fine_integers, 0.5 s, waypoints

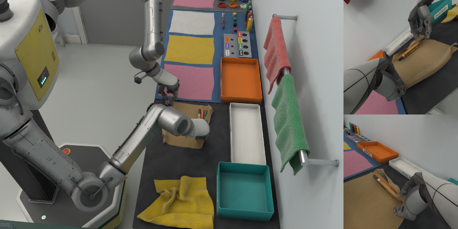R 636 -30 45, -14 27 -95, 95 29 -6, 17, tips 15 27 134, 16 75 135, 7 47 80, -11 44 71. L 525 155 33, 2 0 -100, -99 12 -2, 0, tips 17 -43 132, 18 -58 133, 7 -49 67, -11 -46 60. Base. Camera 608 -766 1036, -5 64 -77, 100 7 0
63647,-2950,4509,-17071,-22877,-2001,1746,1473,2733,13427,1645,7537,13535,674,4660,8004,-1066,4357,7112,52498,15492,3302,-20715,23410,-253,0,1743,-4289,13248,1792,-5834,13309,666,-4873,6747,-1146,-4615,6006,0,0,0

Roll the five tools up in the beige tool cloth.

64311,-2733,4514,-17075,-22881,-2018,606,1633,3501,13426,1681,6650,13556,726,4674,8036,-1005,4359,7125,52498,15506,3299,-20716,23410,-254,30,1845,-5395,12845,1981,-4919,12928,660,-4871,6731,-1147,-4618,5999,-1,-6,-3
